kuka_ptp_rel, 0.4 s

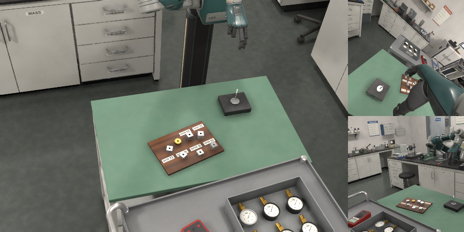R joints 126 37 -82 120 93 -97 83, 417 -27 1159, 0 0 -100, 100 0 0, 94, tips 15 -8 124, 24 98 125, 6 102 125, -10 40 66, -21 39 60. Torso joints 619. Base. Camera 1763 -693 2351, -63 20 -75, 25 97 5

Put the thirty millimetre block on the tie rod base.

PTP_REL {A1 -6.91, A2 6.25, A3 -4.16, A4 1.62, A5 -8.85, A6 4.43, A7 -3.91}
GRIP(56.8)
SET_thumb({thumb_x 0.2, thumb_y 14.7, thumb_z 0.3})
SET_index({index_x -0.5, index_y -13.2, index_z 0.3})
SET_middle({middle_x 0.0, middle_y -14.1, middle_z 0.0})
SET_little({little_x 0.0, little_y 0.3, little_z -1.2})
